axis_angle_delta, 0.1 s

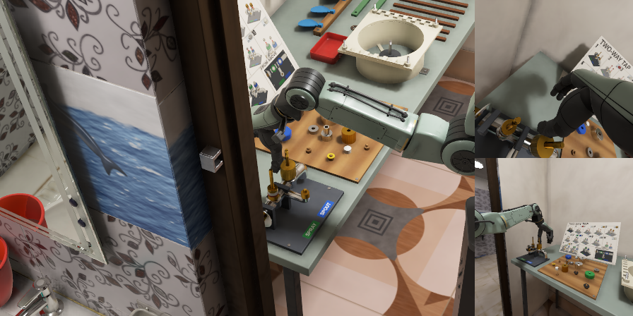R 204 557 103, 0 0 -100, 41 91 0, 71, tips 26 11 149, 31 100 150, 8 100 150, -13 49 80. Camera -1084 284 1347, 71 18 -68, 15 -98 -10

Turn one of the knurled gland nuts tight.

position: 2.0 -2.6 0.1; rotation: 0.81 -0.30 0.50 0.3; gripper: 6.7; thumb: -0.7 0.4 0.0; index: 0.0 0.0 0.0; middle: 0.0 0.0 0.0; ring: 0.0 0.0 0.0
